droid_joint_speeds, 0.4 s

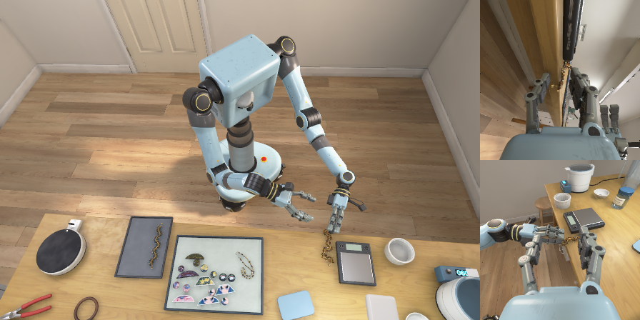R joints 36 12 111 40 -71 162, 660 -181 889, 80 49 -35, 52 -85 0, 66. L joints 62 -15 28 -106 48 -2, 749 -127 754, 46 -87 -18, 8 -16 98, 37. Torso joints 249. Camera 849 -600 1840, -46 32 -83, 63 77 -6

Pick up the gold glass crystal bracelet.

[0.00, 0.00, 0.00, 0.00, 0.00, 0.00, 0.37, -0.02, -0.03, 0.01, 0.05, 0.07, -0.05, 0.64, 0.000]
